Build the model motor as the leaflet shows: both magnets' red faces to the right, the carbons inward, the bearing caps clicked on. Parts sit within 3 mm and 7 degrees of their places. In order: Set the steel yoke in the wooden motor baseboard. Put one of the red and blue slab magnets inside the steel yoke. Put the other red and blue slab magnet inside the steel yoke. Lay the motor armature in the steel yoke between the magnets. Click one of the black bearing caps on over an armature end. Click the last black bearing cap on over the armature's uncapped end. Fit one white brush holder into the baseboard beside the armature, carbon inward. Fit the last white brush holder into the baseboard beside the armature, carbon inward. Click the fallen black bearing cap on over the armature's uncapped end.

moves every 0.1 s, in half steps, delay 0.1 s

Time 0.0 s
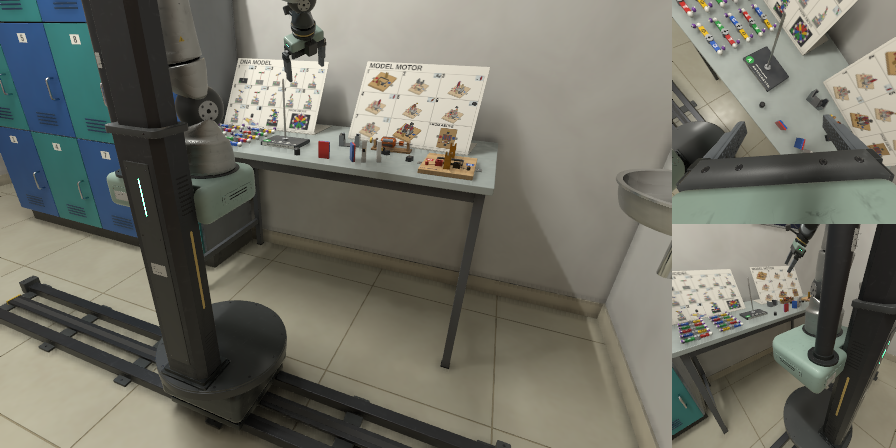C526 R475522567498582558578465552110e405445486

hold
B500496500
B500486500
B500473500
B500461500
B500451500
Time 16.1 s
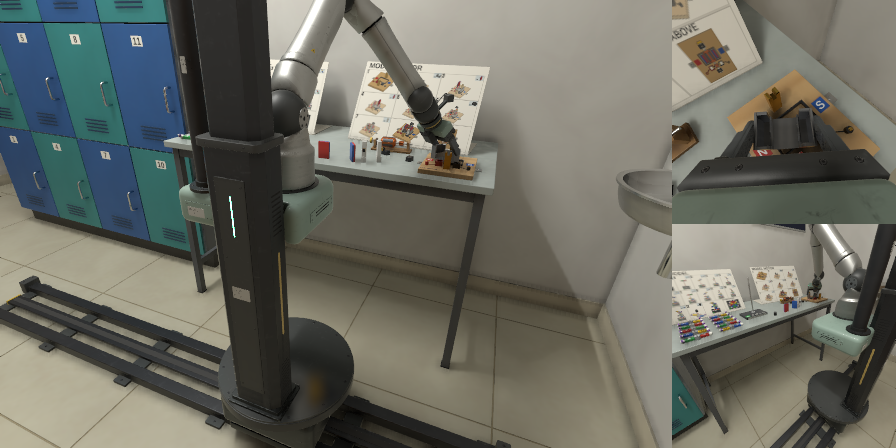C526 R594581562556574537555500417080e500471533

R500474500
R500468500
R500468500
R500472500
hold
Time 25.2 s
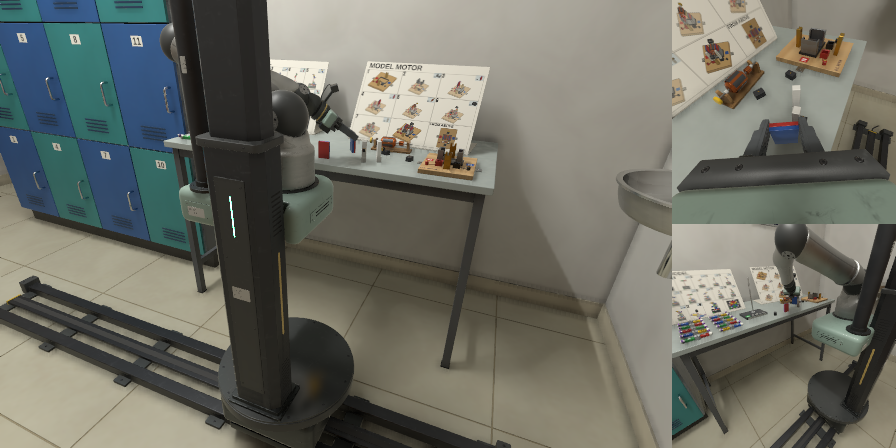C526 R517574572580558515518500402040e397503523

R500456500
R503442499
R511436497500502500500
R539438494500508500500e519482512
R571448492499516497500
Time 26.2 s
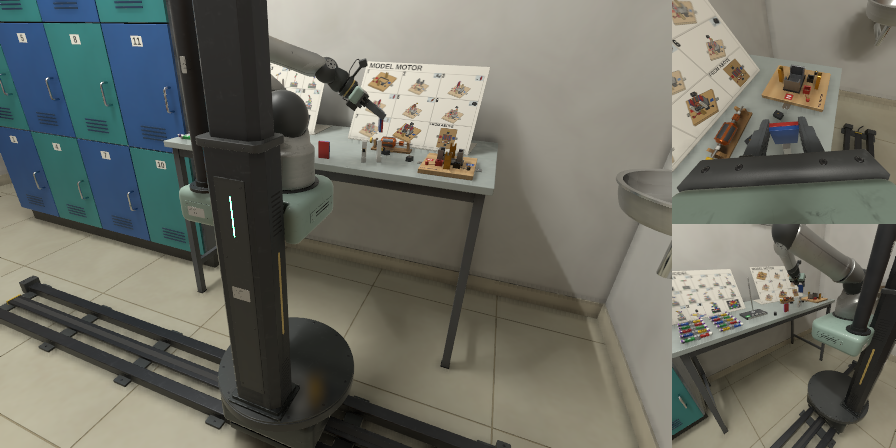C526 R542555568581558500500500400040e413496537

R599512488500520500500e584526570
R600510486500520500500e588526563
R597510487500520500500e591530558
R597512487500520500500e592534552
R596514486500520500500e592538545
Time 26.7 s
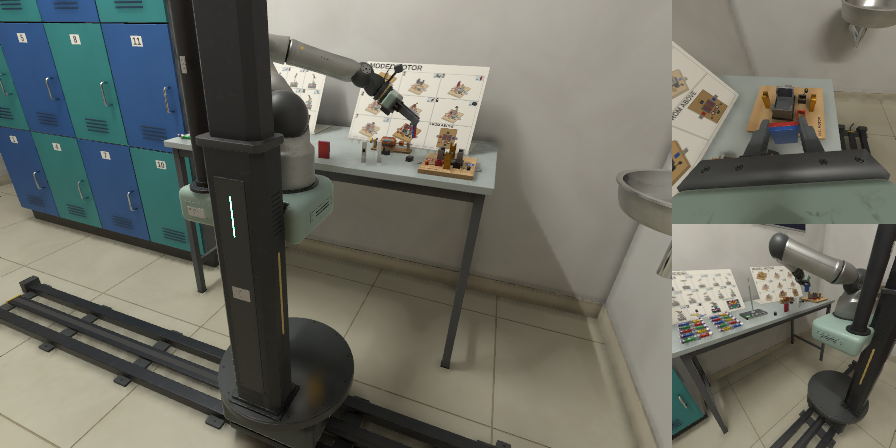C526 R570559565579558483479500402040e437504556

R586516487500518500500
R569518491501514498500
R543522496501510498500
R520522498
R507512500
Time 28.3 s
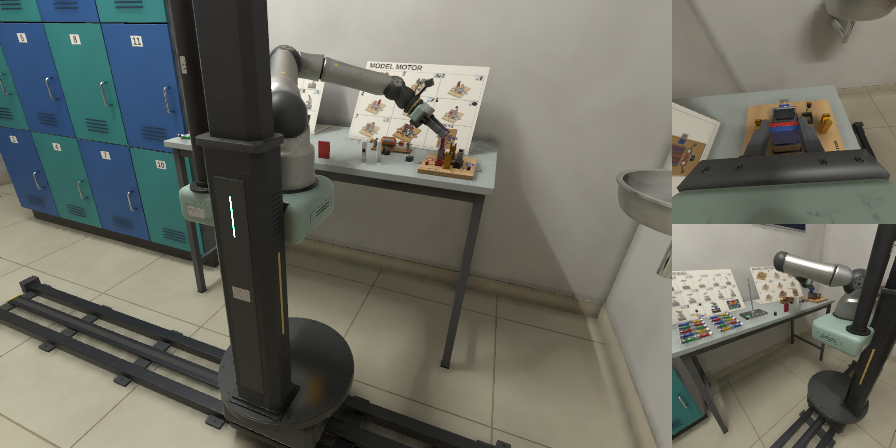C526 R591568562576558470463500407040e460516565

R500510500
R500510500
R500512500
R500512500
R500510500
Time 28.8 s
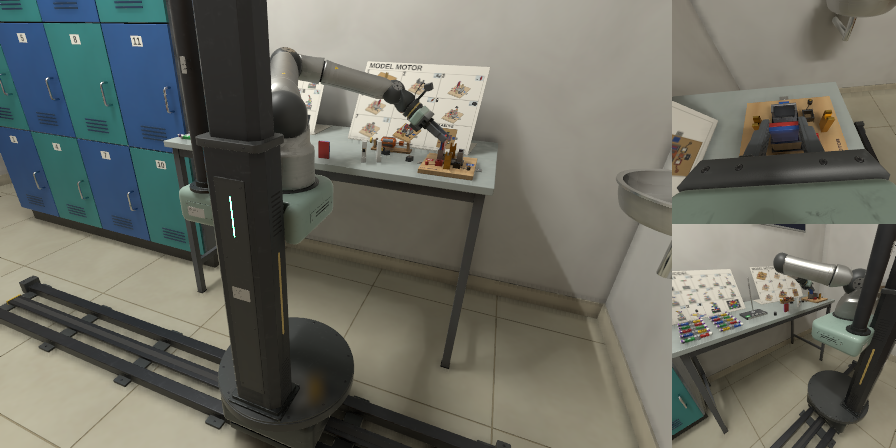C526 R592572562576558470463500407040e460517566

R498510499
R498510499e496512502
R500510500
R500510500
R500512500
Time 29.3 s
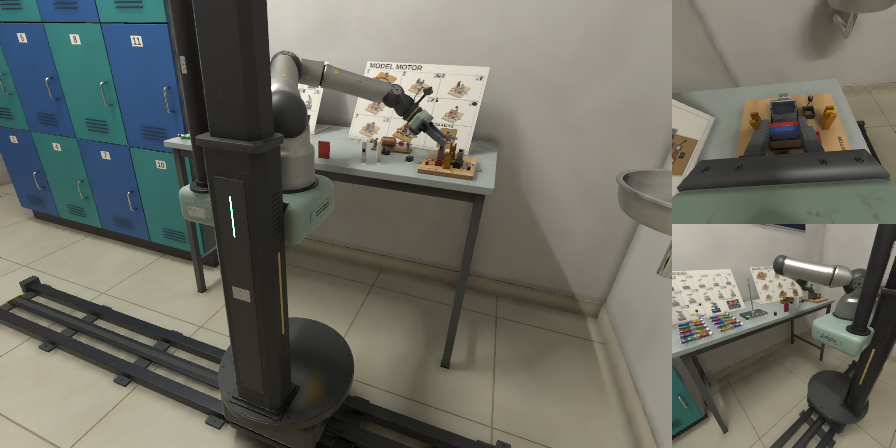C526 R591575561576558470463500407040e460520566

R500510500
R500506500
R500504500
hold
hold
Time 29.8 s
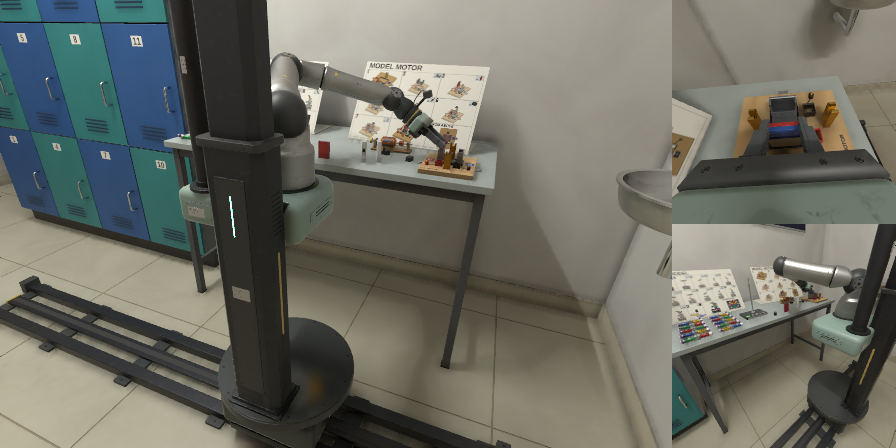C526 R591577561576558470463500407040e460521567

R500500500500500500510
R500500500500500500508
hold
hold
hold
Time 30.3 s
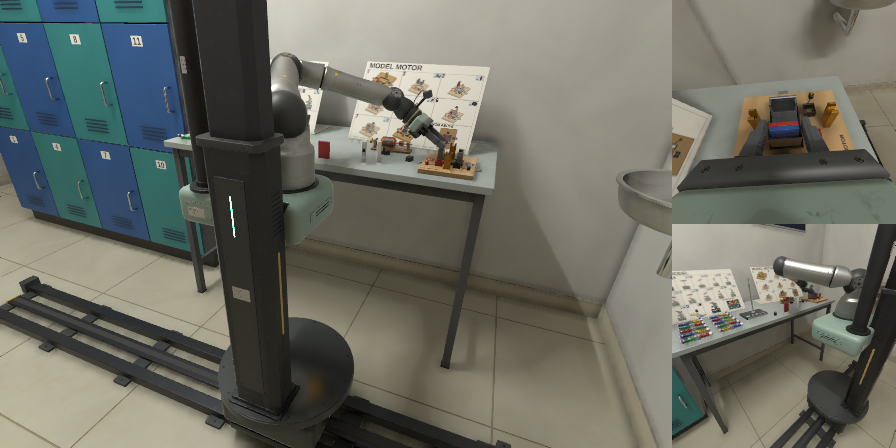C526 R591577561576558470463500407048e460521567

hold
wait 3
R500496500
R500478500
R494460501501502503500
R468460502503512507500
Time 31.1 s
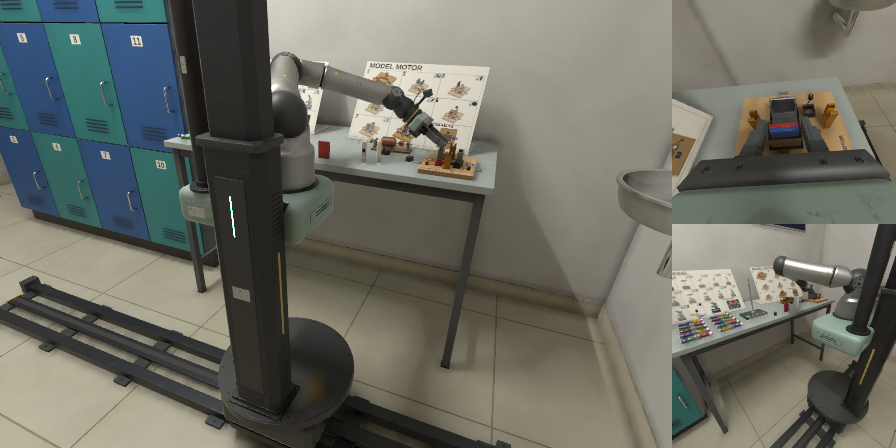C526 R592575561576558470463500407048e460520566

R440472506506524513506e473494495
R415486509512536519500e471494494
R399496508514544523500e472488492
R390500510516546524500e476480490
R389504512519548523500e477478488
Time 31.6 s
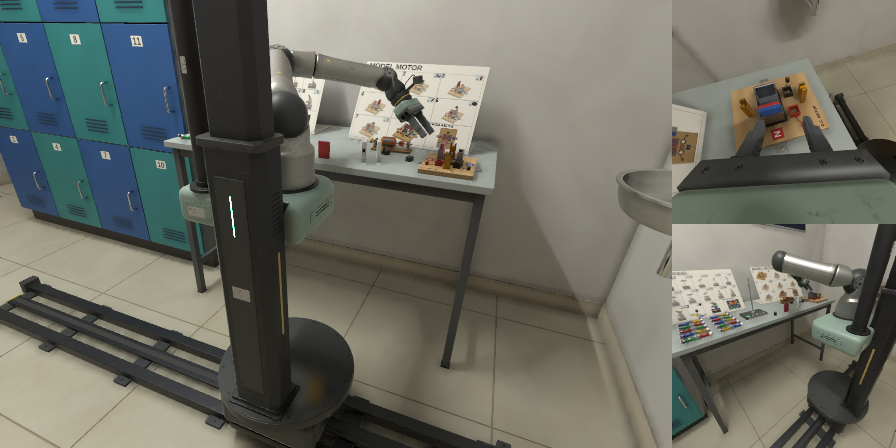C526 R574568563558570458441501420054e453515564

R389506512521548520500e475476487
R388506514522546518500e472474485
R389506516525546517500e467474482
R391506517527548514500e466472479
R391506517528548512500e459472475
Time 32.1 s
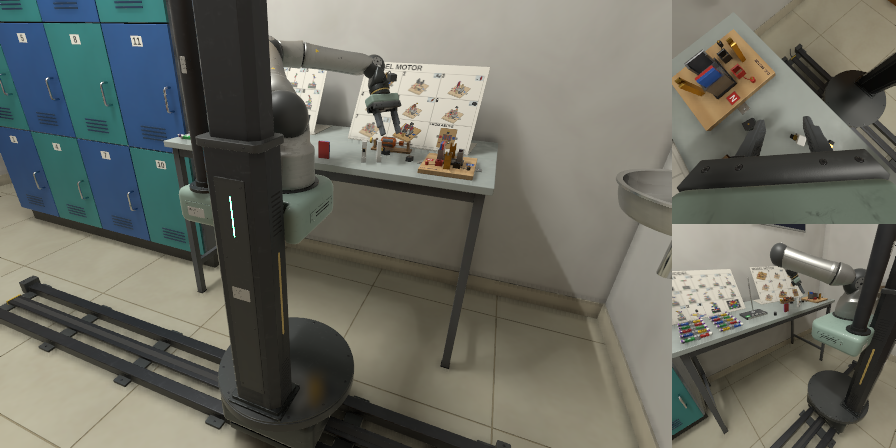C526 R543569567524587457412501452054e445509560

R391506520529548511500e451476472
R393506521528546508500e443478467
R393508521527546505500e437480461
R396510520528546503500e429486454
R400512521528544501500e423494450
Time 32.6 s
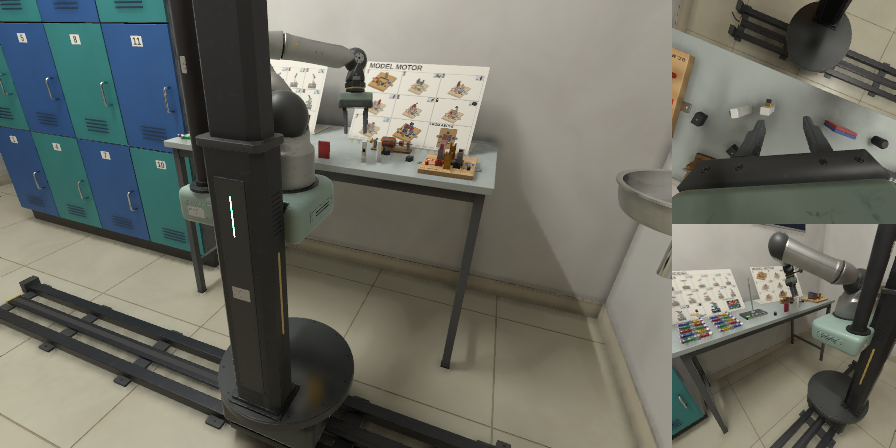C526 R513571572502597476400501495054e430502551

R411514518525540497500e425502449
R425516515521536496500e432512454
R446520511515526498500
R470520507508514498500
R486514503503506499500
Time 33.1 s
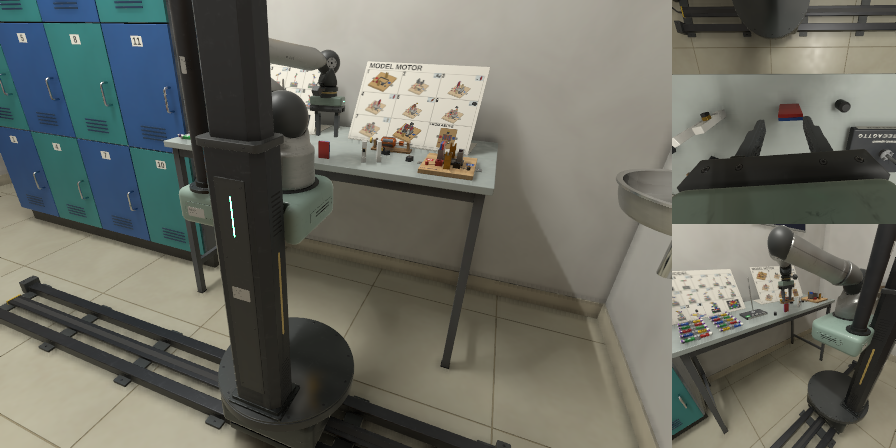C526 R491575577500600498405500531054e411504539

hold
hold
hold
R501514498502500501500
R501528498
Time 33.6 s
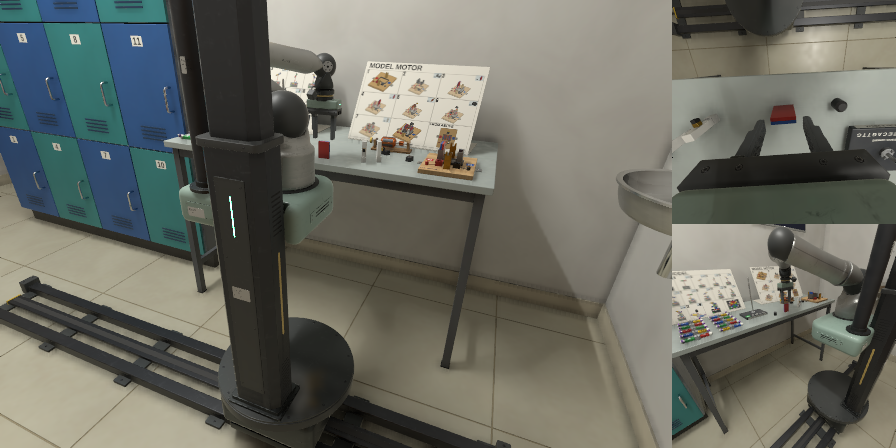C526 R489577578500600500406500533054e409505538

R501528498
R503524499e499516509
R501516498
R500508500
hold
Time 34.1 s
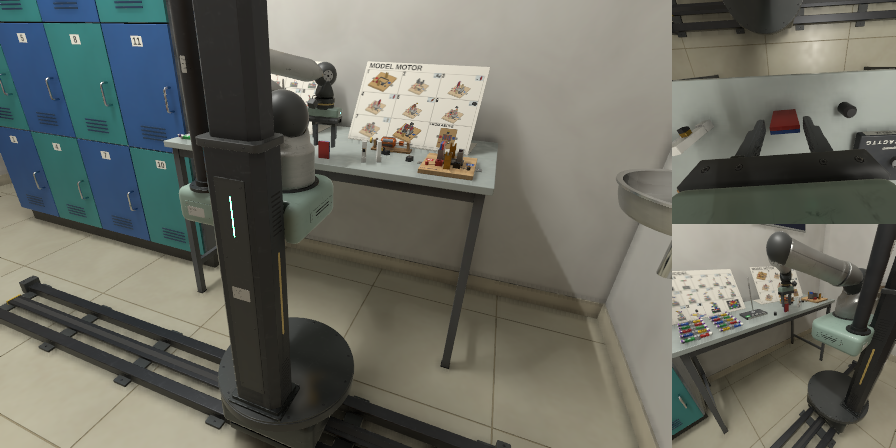C526 R490584577499600500406499533054e409507540

hold
R499500502500498500460
R499500502500498500460
R500500500500500500460
hold
R500498500
R500492500
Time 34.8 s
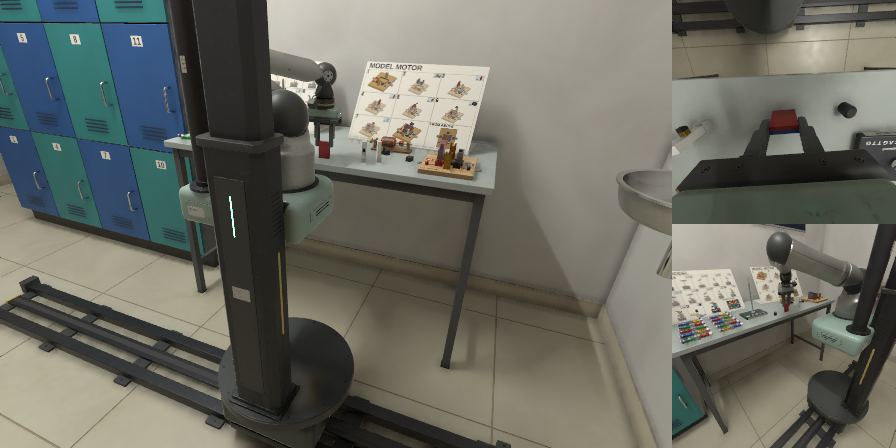C526 R490584577500600500406499533040e409508540

R500484500
R500476500
R500470500
R500470500e499492494
R500476500
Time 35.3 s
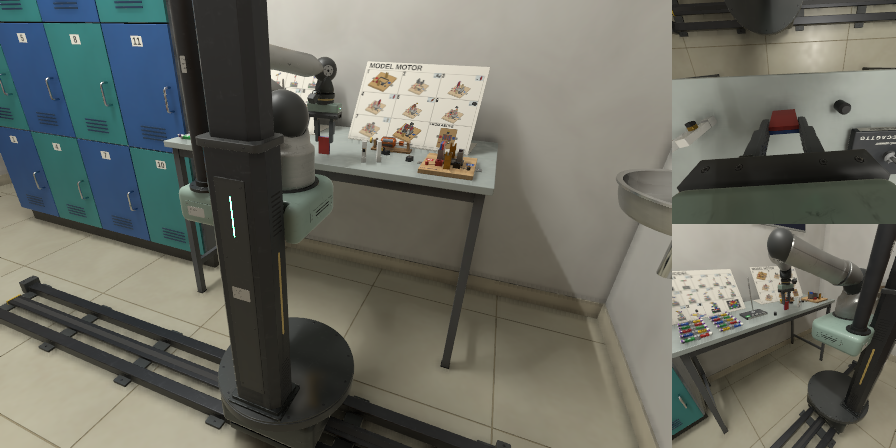C526 R490579577499600500406499533040e410505539

R500488500
hold
R500498500
hold
R501496498
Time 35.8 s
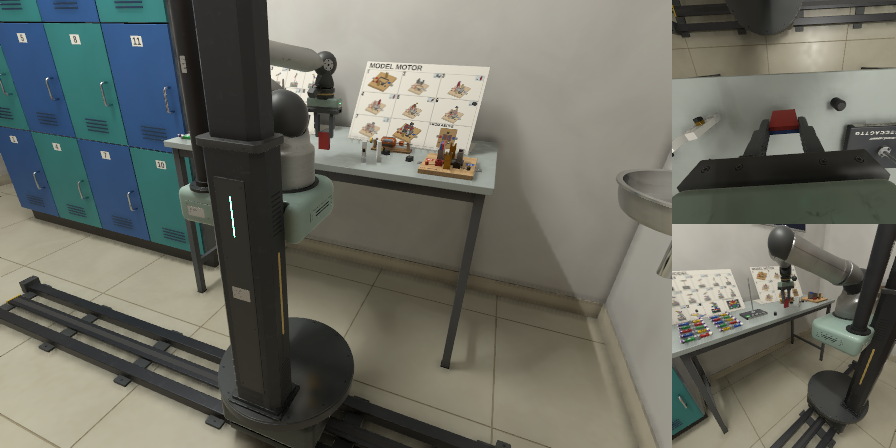C526 R490575577499600500406499533040e409504538

R508478498500496500500
R524456496500492500500
R552446492500482500500e538466514
R578448487500470500500e560462525
R595460483500464500500e575460530
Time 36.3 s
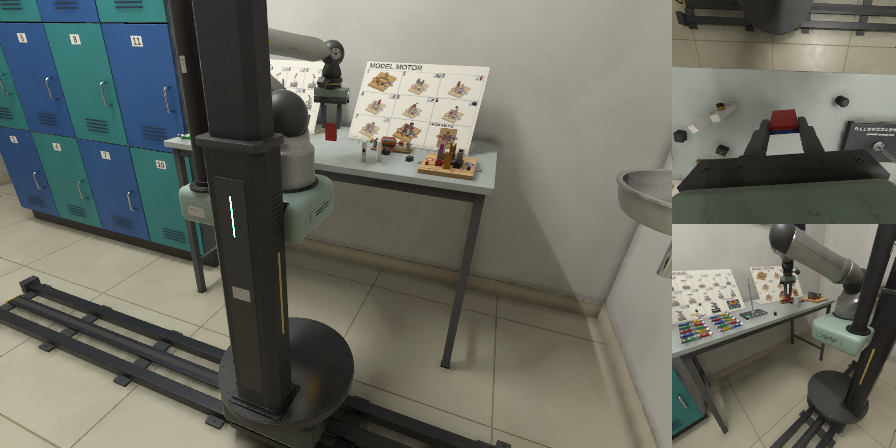C526 R498566576499600500403499522040e414499539

R600470482500460500500e583462532
R603478481500460500500e589466531
R605484482500460500500e591470528
R605488482500460500500e594474523
R607492483501458498500e596478519
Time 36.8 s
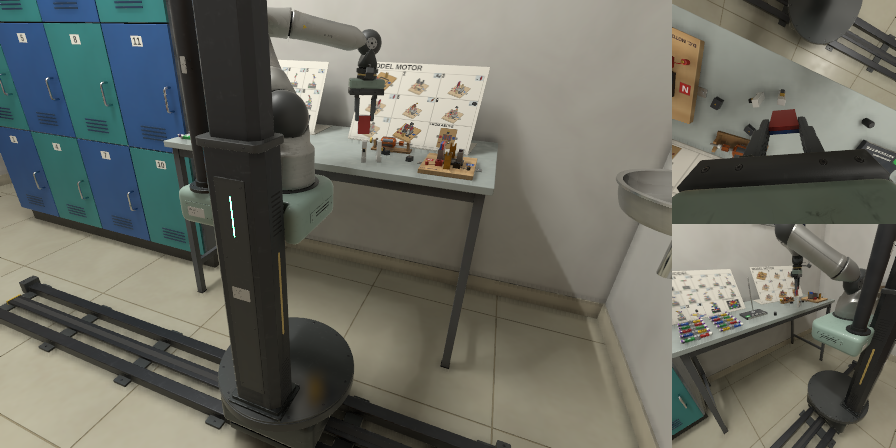C526 R526559571499600500401499485040e438488547

R608494482501458498500e597484518
R606494481500460500500e598490513
R606496481500460500500e600494510
R607498483501460498500e598498504
R608500482501458498500e599502500
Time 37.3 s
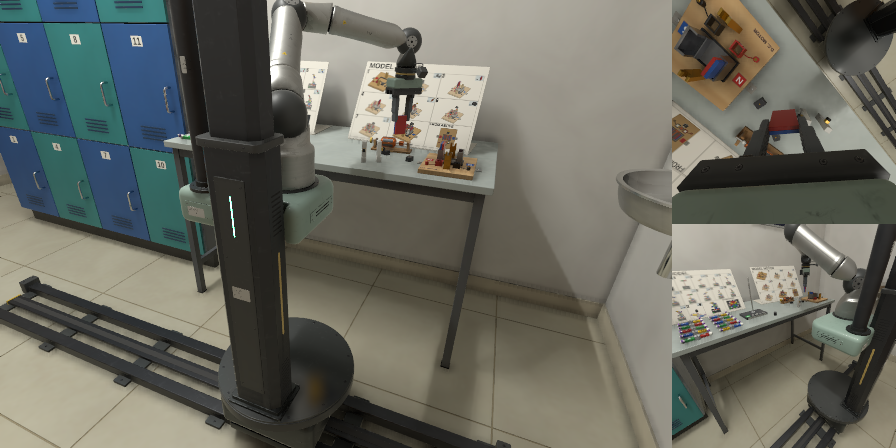C526 R556558566499600499415499448040e466485552

R606500481501458498500e599508495
R606500481500460500500e599512493
R605502482500460500500e601518489
R605508482501460498500e598524485
R602512483501460498500e596528482
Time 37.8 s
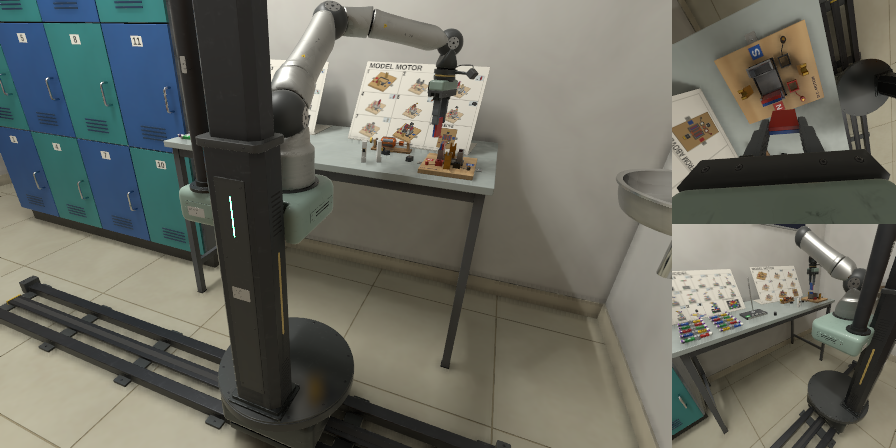C526 R586559560499600499442499419040e494488550

R589520485501466498500e585530480
R568530488500474500500e568532485
R536534494500486500500e538526495
R512534500e510516504
R499520502
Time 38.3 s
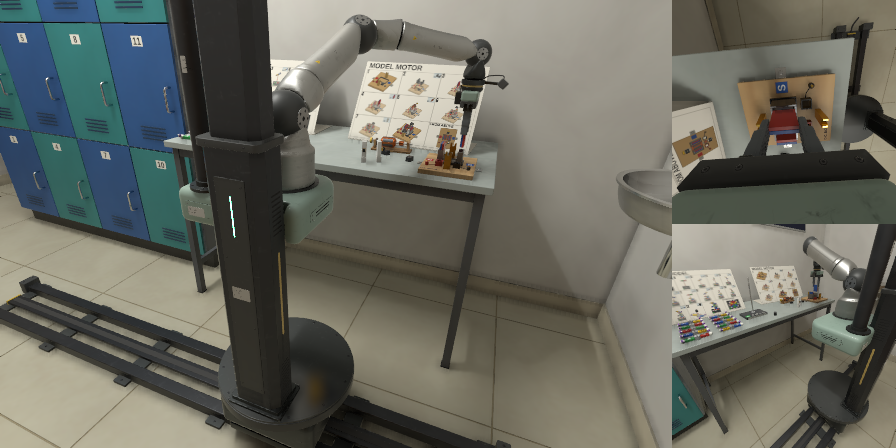C526 R604566557499600499463499407040e515496546

hold
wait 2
R500500500
R497502501
R497506501503500499500
R497508501
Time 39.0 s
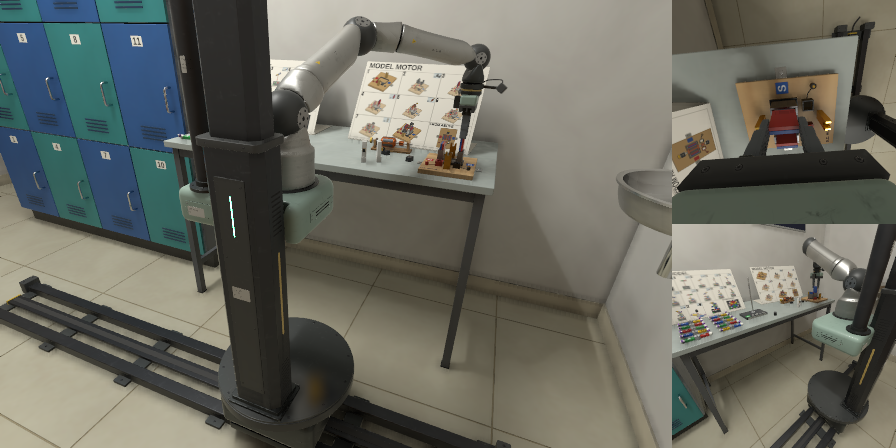C526 R603568557500600499463499407040e515497546

R500510500
R500510500
R500510500
R500510500
R500510500
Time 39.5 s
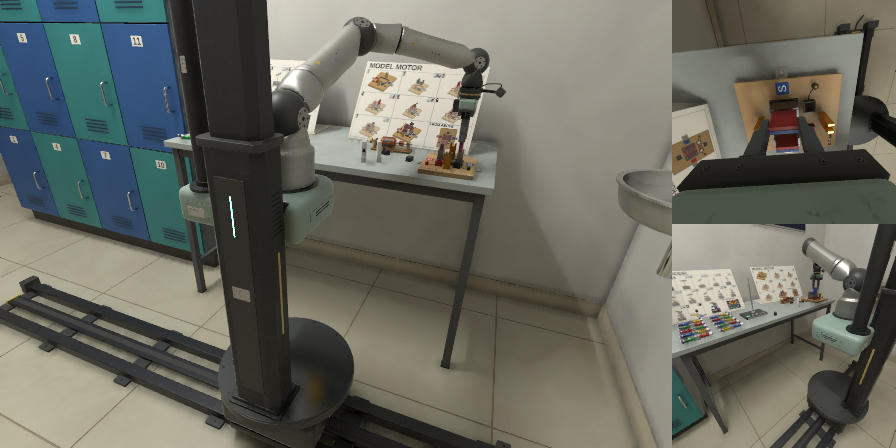C526 R603571557500600500463500407040e515497547

R500510500
R500510500
R500512500
R500512500
R500510500
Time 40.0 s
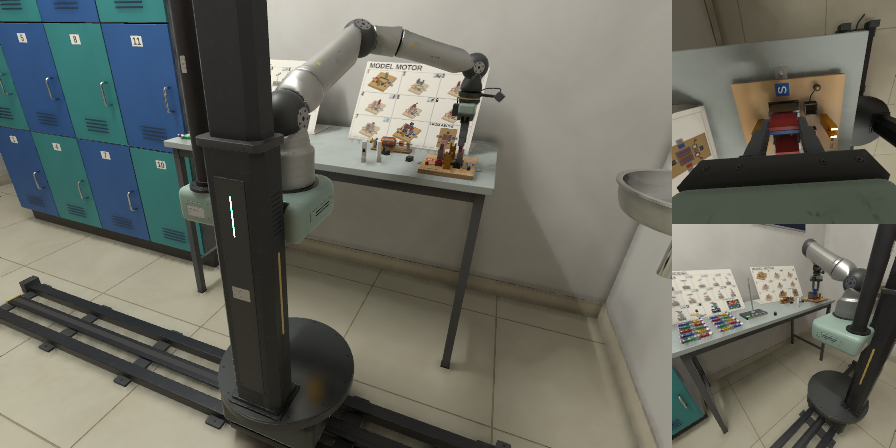C526 R603574557500600500463500407040e515498547

R500510500
R500510500
R500510500
R500510500
R500510500e500510504
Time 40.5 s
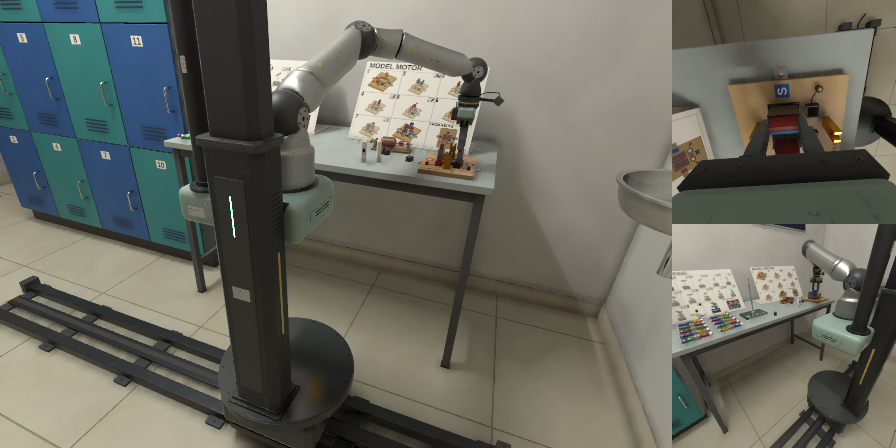C526 R603577557500600500463500407040e515499548

R500506500
R500502500
hold
R500500500
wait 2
R500502500500500500510
R500502500500500500508
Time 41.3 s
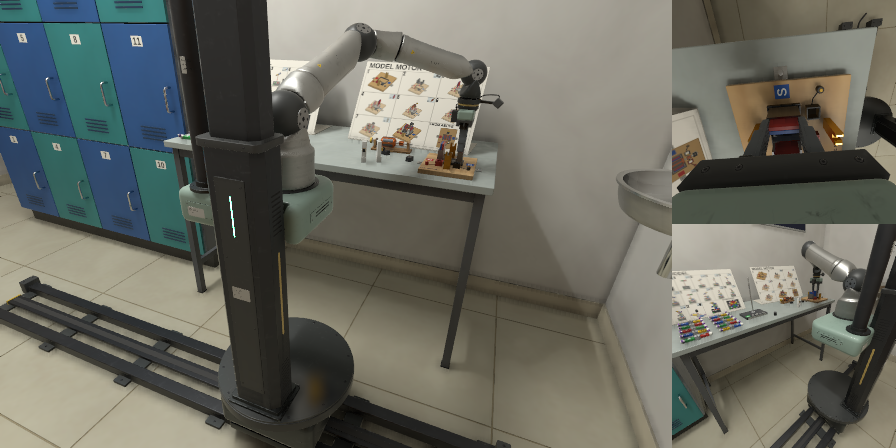C526 R603579557500600500463500407040e515501548

hold
hold
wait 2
R500476500
R498456503
R484452518500498500500
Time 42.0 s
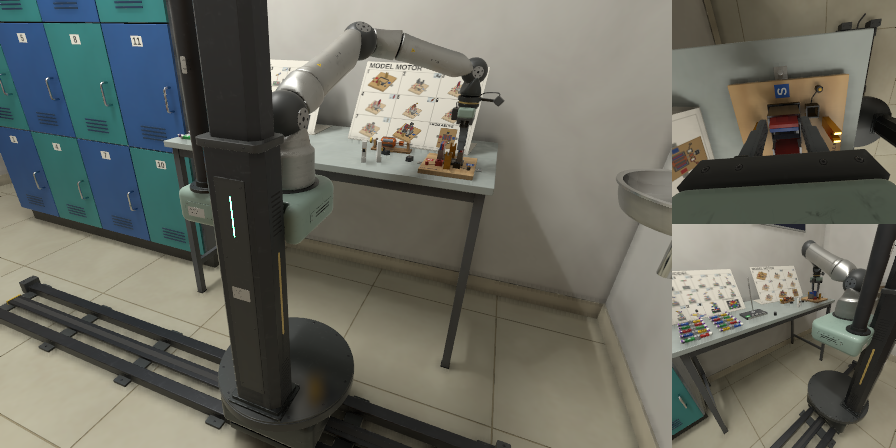C526 R603575557500600500463500407048e515500548

R465462537500498500484e466482510
R447480559500498500500e452492520
R437500572e447500526
R433512578500498500500e447504526
R433514578500498500500e448506524
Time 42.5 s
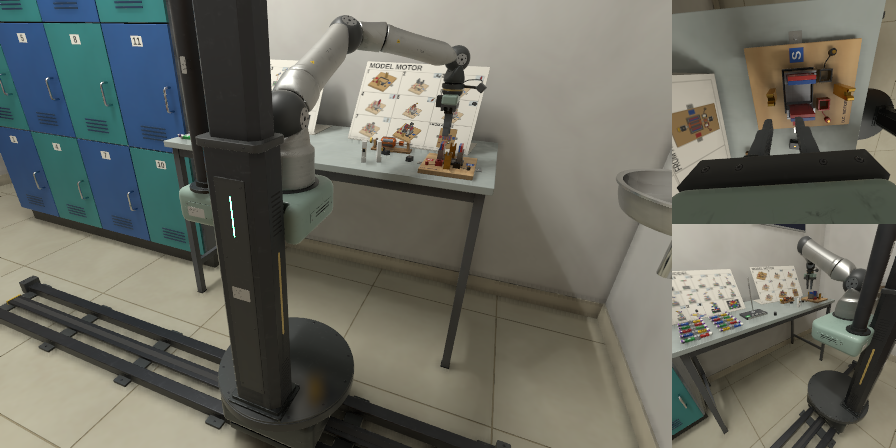C526 R591569571500600500464500407032e505496551

R434518577499498502500e453512523
R434520577500496500500e454512521
R432522576e455512519
R435522575500498500500e461516518
R442522568e469518516
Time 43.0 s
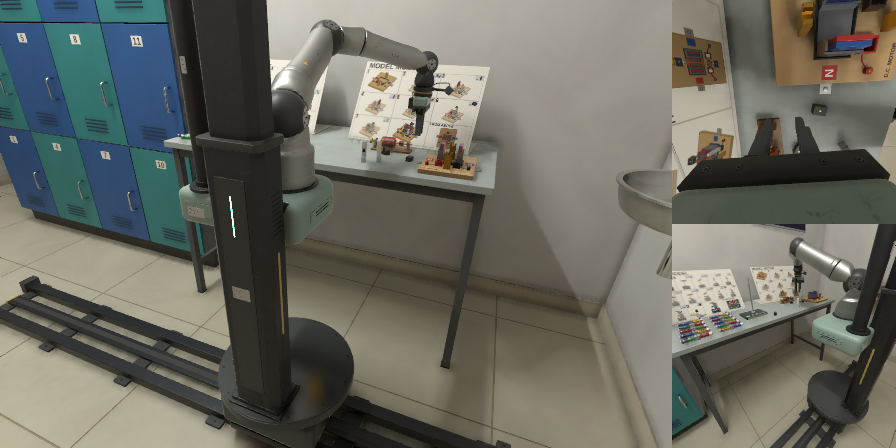C526 R572575593500600500467500406032e492499557

R450522558e473520514
R463520541500498500500
R478518524
R491510511
hold
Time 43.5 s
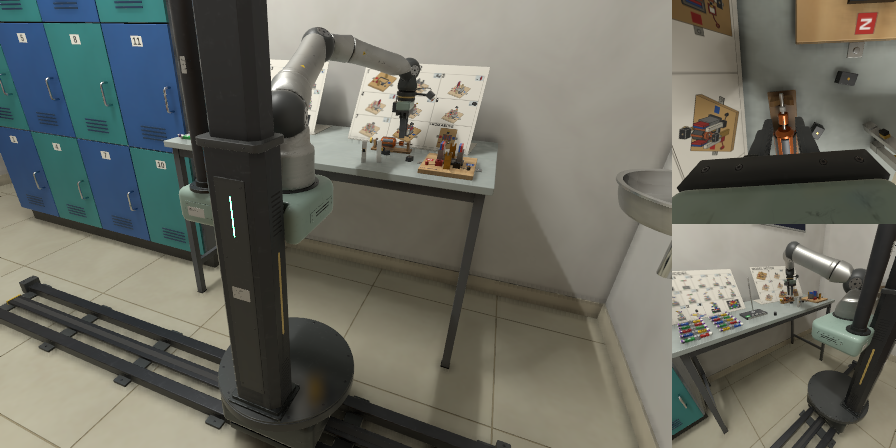C526 R562580605500600500468500405032e485503561

hold
hold
R501512498
R501524498
R502530501
R502528501
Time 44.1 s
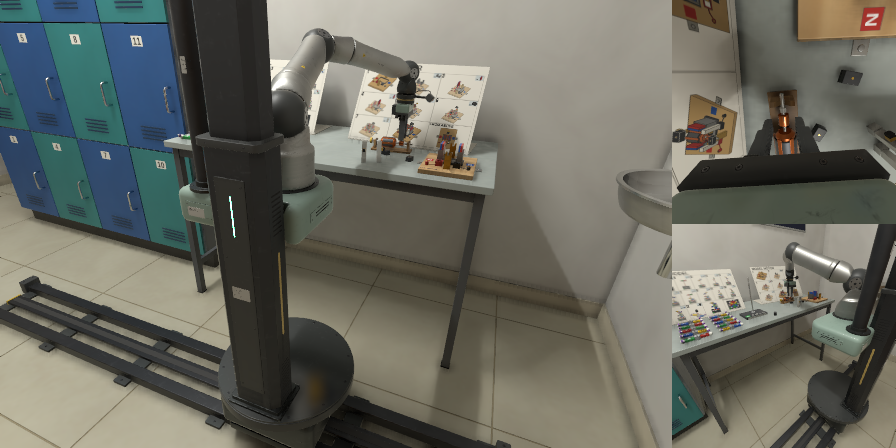C526 R562583605500600500468500405032e485505561

R501522498
R501514498
R500508500
R500504500
hold
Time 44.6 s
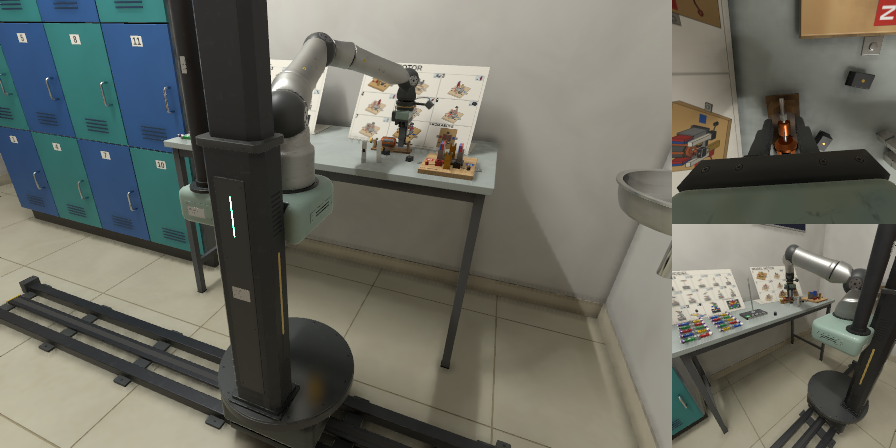C526 R562588605500600500468500405032e486507562

R500500500502500501468
hold
hold
hold
hold
R500492500
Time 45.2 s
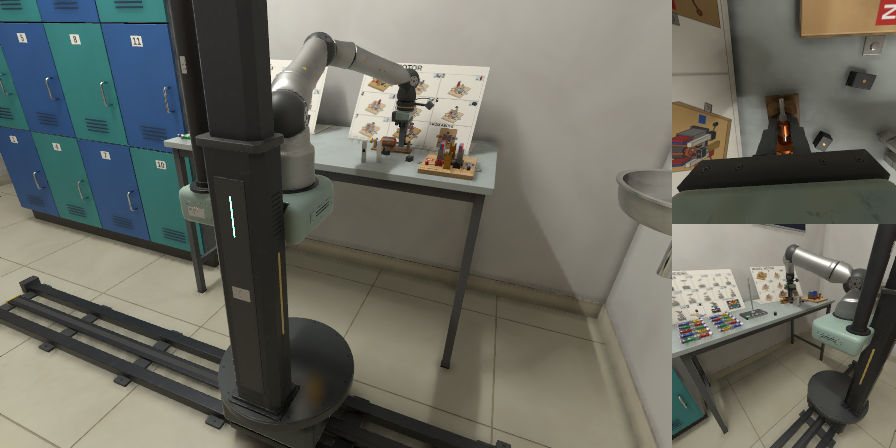C526 R562588605500600500468500405018e486507562

R500484500e493500500
R500474500e494494499
R500470500
R500468500
R500474500
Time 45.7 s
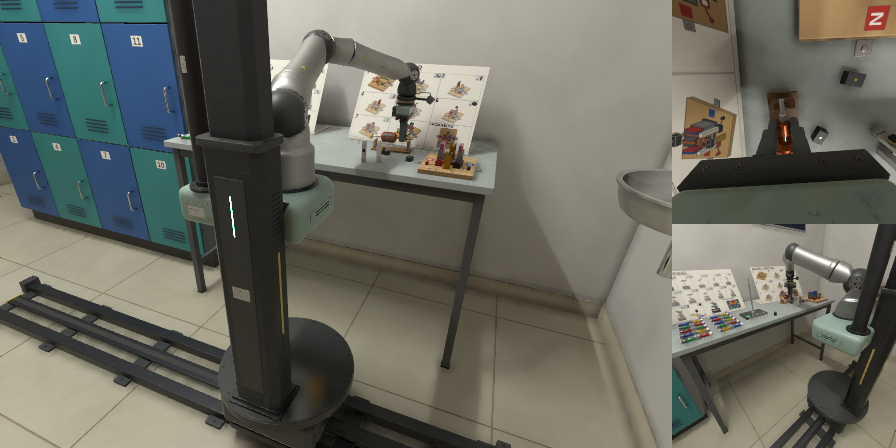C526 R562583605500600500468500405018e485505561

R500486500
R500494500
hold
hold
R507488485500512500500
R515480467500526500500
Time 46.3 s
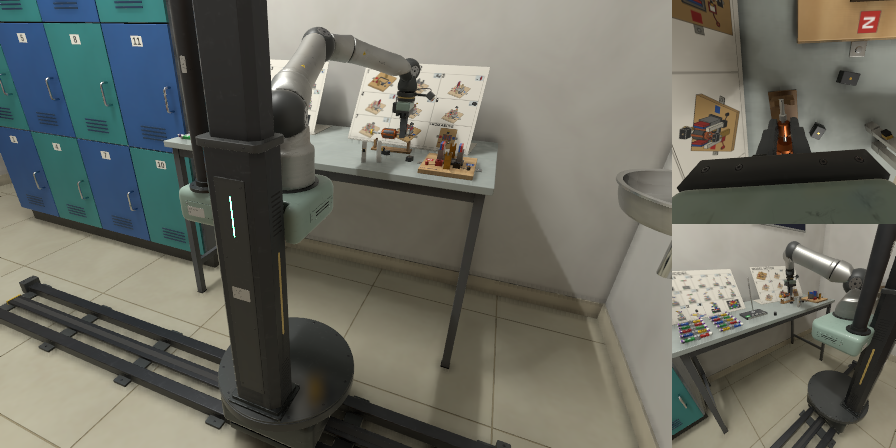C526 R562580605500600500468500405018e485503561

R525476452502538501500
R530478443499546502500e506490494
R533480436499552502500e506494494
R533482436500554500500e509490494
R535480435500552500500e514490492
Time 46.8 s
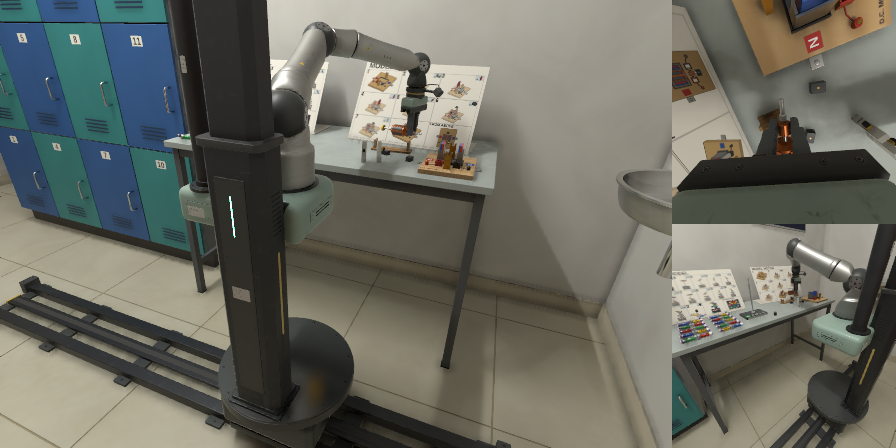C526 R569575592500600500435500424018e486500559

R535482435499552502500e516494493
R534484434499552502500
R533484436500552500500
R533486436502552501500
R533486436502552501500e522502495
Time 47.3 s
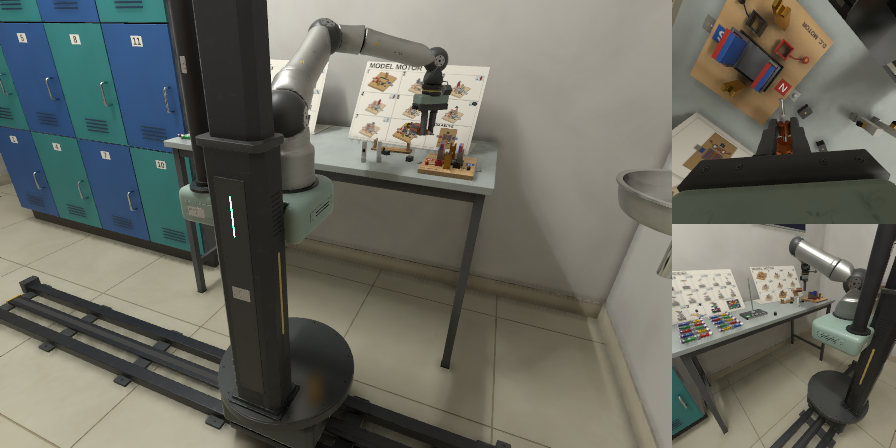C526 R579570573500600500406500466018e491498557

R535486435500554500500
R534488437500552500500
R534490434500552500500
R532496437500550500500e528508493
R524514454501538498500
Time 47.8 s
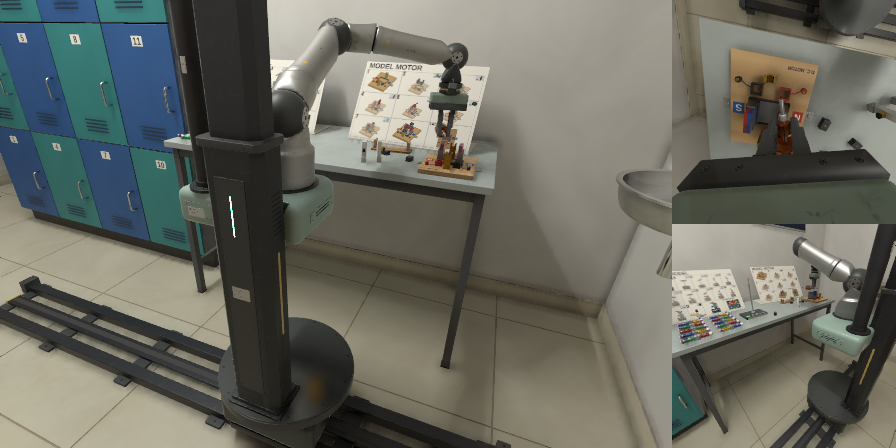C526 R588567555500600500401500516018e498498555

R516532470501524498500
R508536486500512500500
R502532497
R500518500
hold
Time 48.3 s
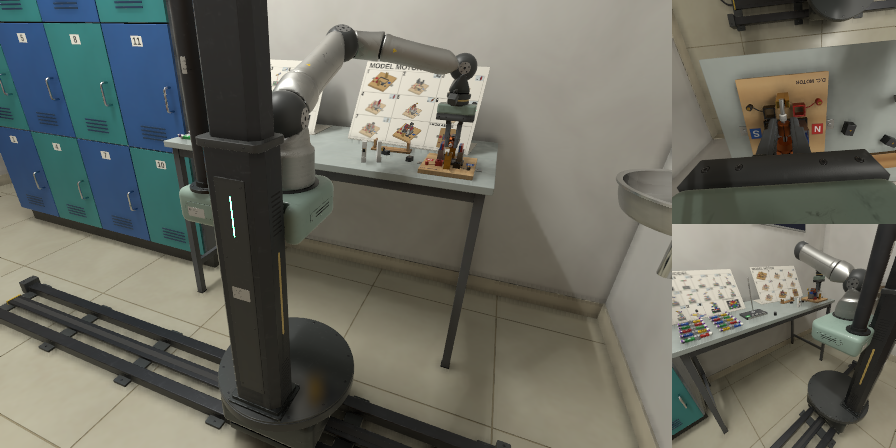C526 R592575547500600500407500537018e503502555

hold
hold
R499500502
R499502502
R500506500
R500508500503500499500
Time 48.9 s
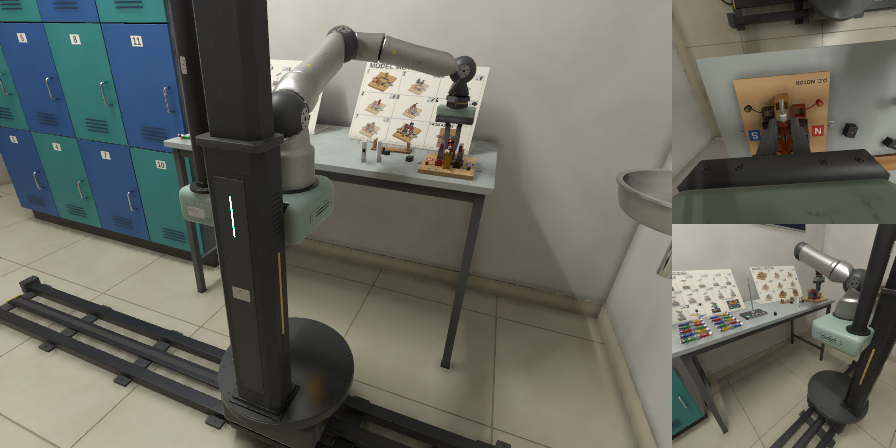C526 R592576548500600500407500537018e503502555

R500510500e500508504
R500510500
R500510500
R500508500
R500510500
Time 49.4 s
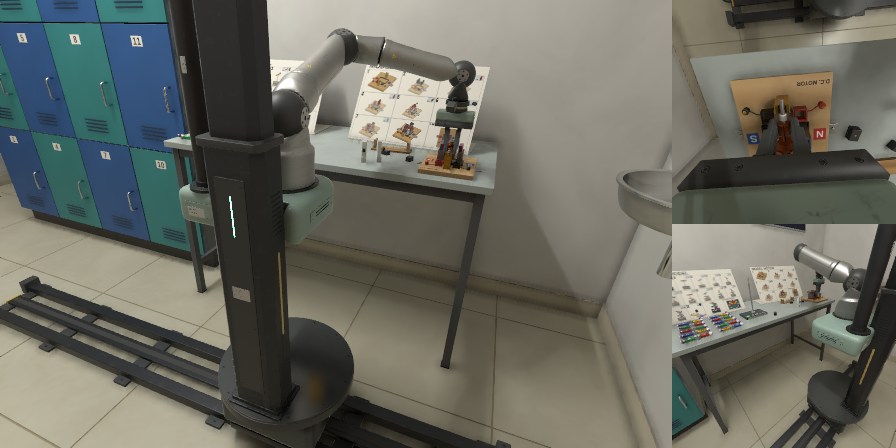C526 R592579547500600501407500537018e503504556

R500508500
R500504500
hold
hold
R500500500500500500510
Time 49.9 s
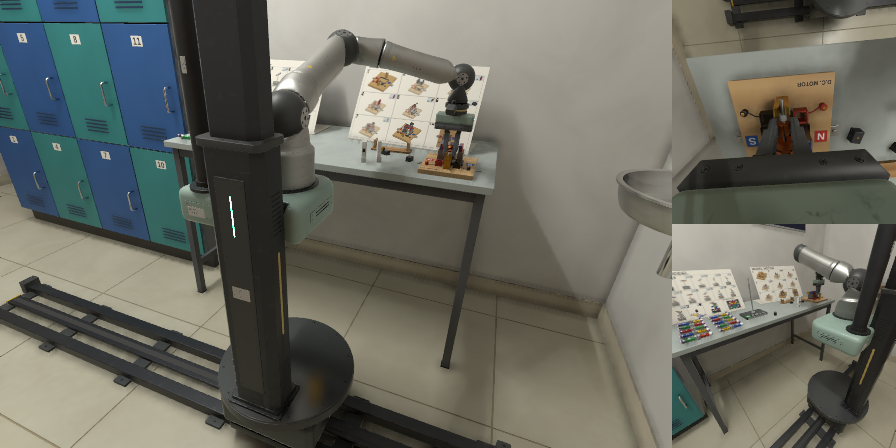C526 R592581548500600501407500537018e503505556

R500500500500500500509
hold
hold
hold
hold
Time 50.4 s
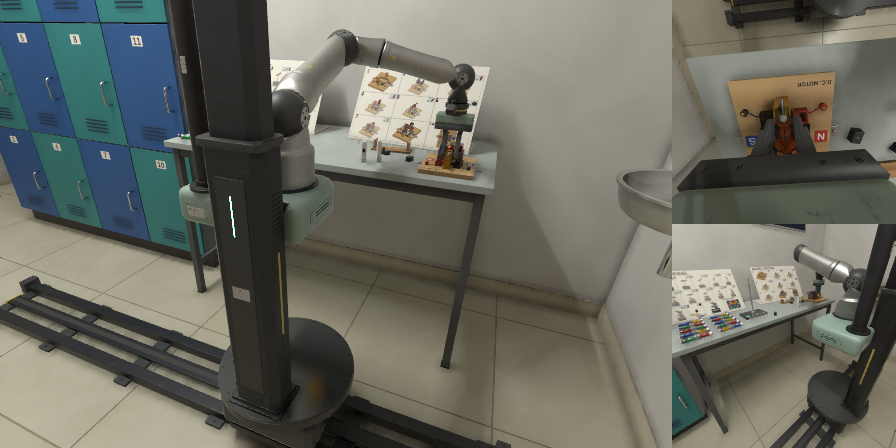C526 R592581548500600501407500537027e503505556

hold
hold
hold
hold
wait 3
R500478500
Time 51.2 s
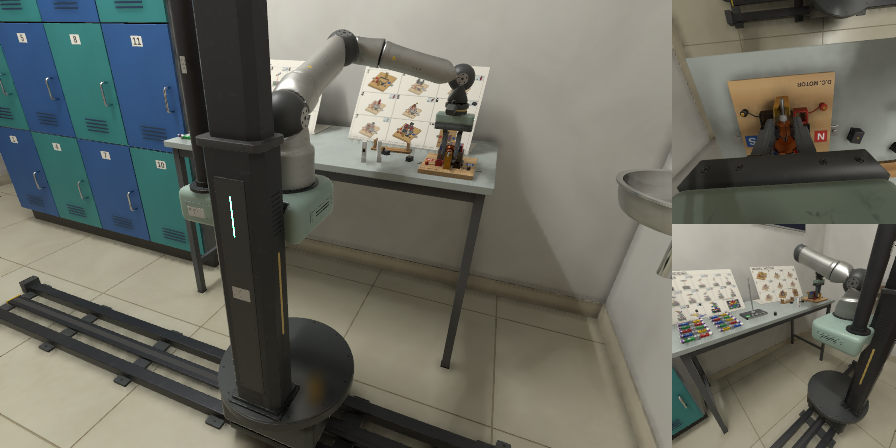C526 R592581548500600501407500537027e503505556

R496456502497496501500
R484446511488482504500e483488501
R473452521477468507514e473500509
R468466525471462506500e467508515
R466482524469460504500e465516518
